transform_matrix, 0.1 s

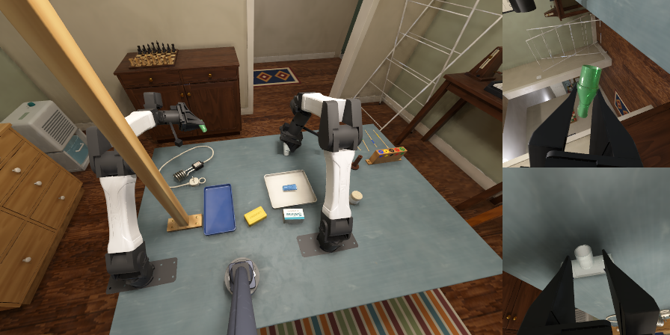R 495 -311 26, 6 29 -96, -97 23 1, 40. L 593 100 136, 28 -92 -27, 32 36 -88, 22. Camera -85 -13 640, 62 -10 -78, -16 -99 0
right matrix: -0.226 -0.972 0.061 0.495 -0.929 0.234 0.288 -0.311 -0.295 0.008 -0.956 0.026; gripper: 0.040
left matrix: -0.903 0.324 0.282 0.593 -0.159 0.356 -0.921 0.100 -0.399 -0.876 -0.270 0.136; gripper: 0.022

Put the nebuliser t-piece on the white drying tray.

right matrix: -0.226 -0.972 0.061 0.495 -0.929 0.234 0.288 -0.311 -0.295 0.008 -0.956 0.021
left matrix: -0.903 0.323 0.282 0.593 -0.160 0.357 -0.920 0.100 -0.398 -0.876 -0.270 0.136; gripper: 0.012
